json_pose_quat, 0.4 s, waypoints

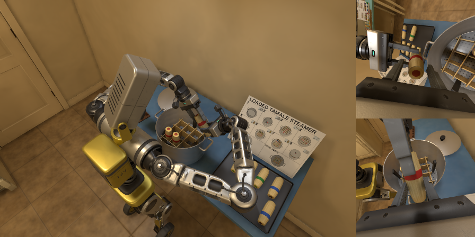R 365 -190 287, 0 71 -71, 100 0 0, 41. L 365 -148 318, 0 -71 -71, 0 71 -71, 60. Base. Camera -181 -513 1109, 47 43 -77, 66 -75 -2
{"right": {"position": [0.365, -0.190, 0.287], "rotation": [0.271, -0.652, -0.654, -0.271], "gripper": 0.041}, "left": {"position": [0.365, -0.148, 0.318], "rotation": [0.001, -0.003, 0.924, -0.382], "gripper": 0.060}, "base": [0.000, 0.000, 0.000]}

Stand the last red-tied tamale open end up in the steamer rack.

{"right": {"position": [0.365, -0.191, 0.287], "rotation": [0.272, -0.652, -0.654, -0.271], "gripper": 0.037}, "left": {"position": [0.365, -0.150, 0.317], "rotation": [0.002, -0.003, 0.924, -0.382], "gripper": 0.056}}
